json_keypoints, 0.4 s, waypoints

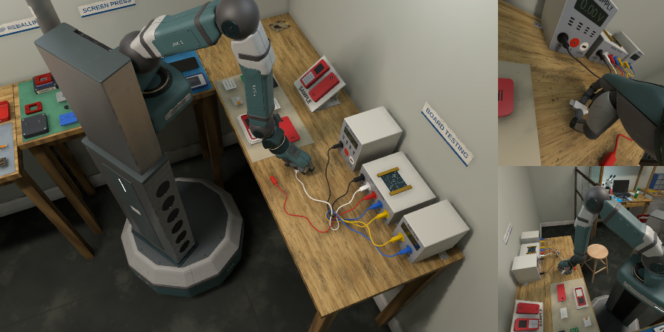R 213 -443 796, 9 1 -100, 17 -98 0, 5, tips 18 33 106, 19 60 108, 6 45 66. Base. Camera -466 -771 1908, 44 35 -83, 59 -81 -2
{"arm": {"points": [202.4, -444.5, 915.1, 210.6, -430.9, 795.5, 214.9, -455.3, 795.6], "thumb": [18.1, 32.6, 105.9], "index": [18.5, 60.3, 107.6], "middle": [6.5, 44.5, 66.1]}, "base": [0.0, 0.0, 0.000]}

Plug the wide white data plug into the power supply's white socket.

{"arm": {"points": [174.8, -437.5, 907.8, 216.1, -432.2, 794.7, 213.0, -454.0, 794.7], "thumb": [17.1, 33.6, 105.9], "index": [18.6, 56.3, 106.6], "middle": [6.5, 44.0, 66.7]}, "base": [0.1, 0.0, 0.000]}
